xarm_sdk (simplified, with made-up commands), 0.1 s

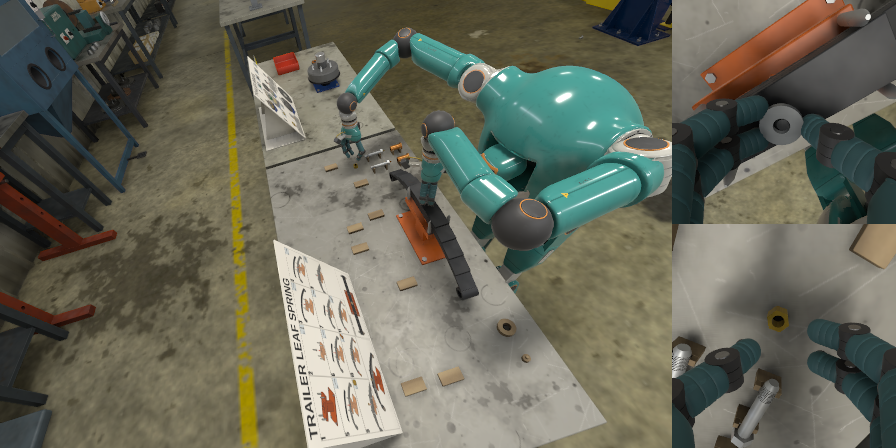R 407 -490 61, 1 -1 -100, 37 -93 2, 30, tips 0 -24 145, 12 23 147, -12 23 147. L 357 -43 187, 2 -1 -100, -68 -73 -1, 19, tips 0 19 145, 12 -18 147, -12 -17 146. Base. Camera 748 468 864, -13 -63 -77, -91 38 -17
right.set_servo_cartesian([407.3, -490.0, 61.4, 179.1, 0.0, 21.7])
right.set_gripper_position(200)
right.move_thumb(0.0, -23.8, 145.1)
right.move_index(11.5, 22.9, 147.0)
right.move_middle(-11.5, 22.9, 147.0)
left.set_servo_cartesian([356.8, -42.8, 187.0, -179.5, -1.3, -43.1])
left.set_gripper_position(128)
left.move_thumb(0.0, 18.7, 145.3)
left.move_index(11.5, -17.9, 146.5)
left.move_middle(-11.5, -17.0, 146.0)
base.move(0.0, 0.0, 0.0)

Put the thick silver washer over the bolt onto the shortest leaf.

right.set_servo_cartesian([407.2, -490.0, 61.4, 179.1, 0.0, 21.7])
right.set_gripper_position(202)
right.move_thumb(0.0, -24.1, 145.2)
right.move_index(11.5, 23.0, 147.4)
right.move_middle(-11.5, 23.0, 147.4)
left.set_servo_cartesian([356.8, -42.8, 181.0, -179.5, -1.3, -43.1])
left.set_gripper_position(27)
left.move_thumb(0.0, 9.9, 142.4)
left.move_index(11.5, -10.8, 144.4)
left.move_middle(-11.5, -11.6, 144.1)
base.move(-0.1, 0.2, 0.0)
